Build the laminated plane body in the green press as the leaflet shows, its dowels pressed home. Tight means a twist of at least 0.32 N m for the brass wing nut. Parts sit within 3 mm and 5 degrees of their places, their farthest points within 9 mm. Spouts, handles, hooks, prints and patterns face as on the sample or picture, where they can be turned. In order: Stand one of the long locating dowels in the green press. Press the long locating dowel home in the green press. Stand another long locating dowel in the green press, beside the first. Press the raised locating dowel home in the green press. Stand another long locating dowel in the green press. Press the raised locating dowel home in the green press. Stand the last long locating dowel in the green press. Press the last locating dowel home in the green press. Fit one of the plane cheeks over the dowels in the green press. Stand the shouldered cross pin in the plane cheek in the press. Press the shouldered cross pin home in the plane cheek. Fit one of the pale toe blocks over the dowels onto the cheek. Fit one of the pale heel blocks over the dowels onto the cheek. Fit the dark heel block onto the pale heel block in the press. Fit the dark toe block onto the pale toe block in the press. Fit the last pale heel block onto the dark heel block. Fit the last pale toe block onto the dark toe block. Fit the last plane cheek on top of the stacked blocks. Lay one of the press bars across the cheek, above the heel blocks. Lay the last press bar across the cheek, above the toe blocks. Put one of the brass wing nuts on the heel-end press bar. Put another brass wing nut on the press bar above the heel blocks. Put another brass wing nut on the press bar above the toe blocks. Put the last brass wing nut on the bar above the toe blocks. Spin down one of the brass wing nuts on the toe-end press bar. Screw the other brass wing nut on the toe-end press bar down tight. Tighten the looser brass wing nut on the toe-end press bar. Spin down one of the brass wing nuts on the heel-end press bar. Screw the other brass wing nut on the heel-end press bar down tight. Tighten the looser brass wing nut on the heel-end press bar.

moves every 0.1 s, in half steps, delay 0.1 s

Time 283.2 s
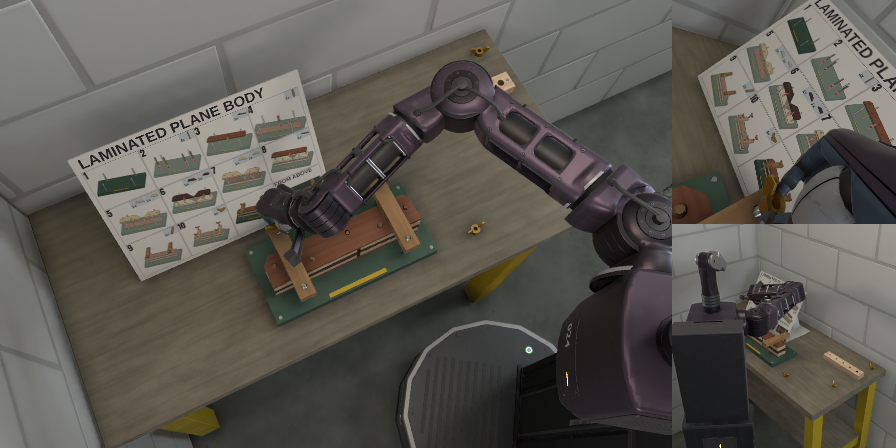C569 R481758349500600500417500556007t513525605i513552605m506537554r491535548l482535544e553697376

hold
R501504498
R501510496
R501512496
R501508496
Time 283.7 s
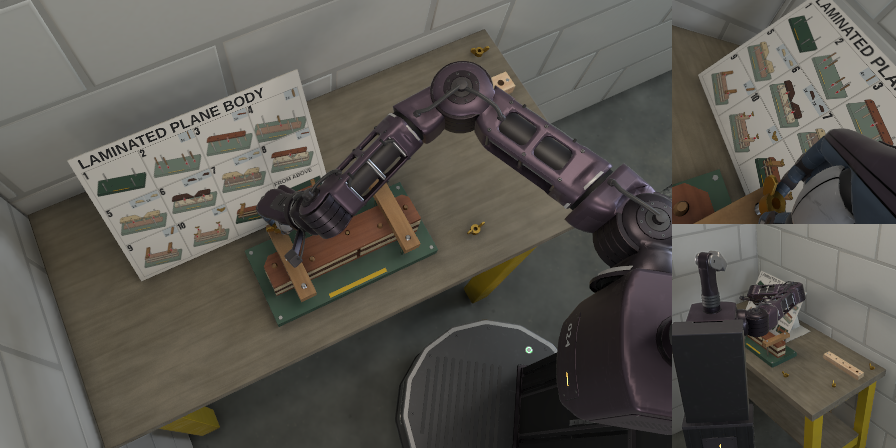C569 R481759349500600500417500556007t513525605i513552605m506537554r491535548l482535544e553697376

R501506498
R501506498
R501504498500500498500
Rt500508498m500500501
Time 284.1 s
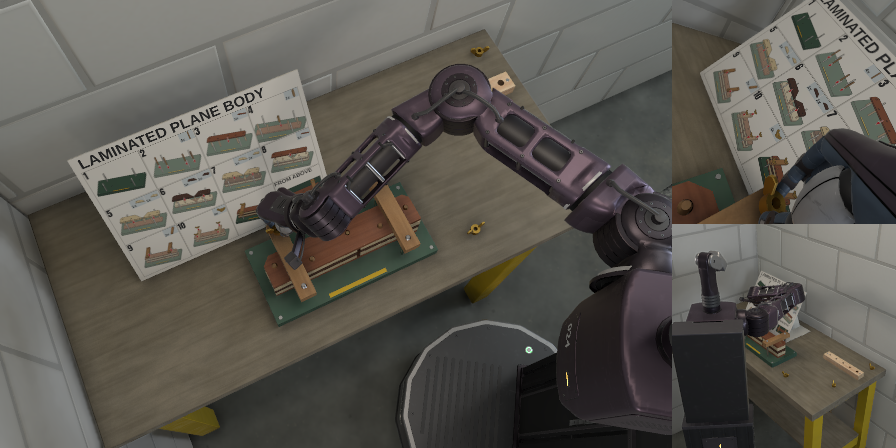C569 R481761348500600500417500556006t513526605i513552605m506537554r491535548l482535544e552698376

hold
Ri501492498
Rt500507498m500501500
Rt500504499i501496499
Rt500499500i500499500m500499500
Rt500498500i500502500m500499500
Rt500496500i500504500
Rt500493500i500507500m500500502r500500501l500500501
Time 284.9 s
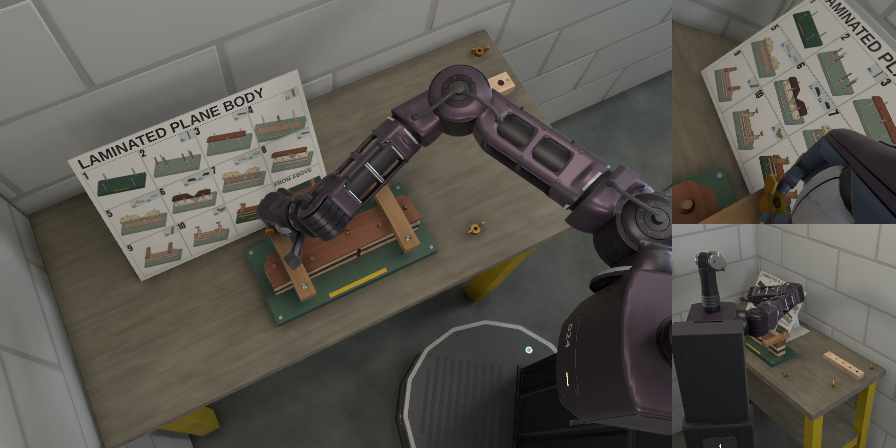C569 R481761348501600499417501556008t513524605i513554606m506537555r491535548l482535544e552698376

Rt500494500m500499503l500500502
Rt500497500i500503500m500500505r500499505l500500503
Rm500500505l501498504
Rm500501504r500500503l501498504
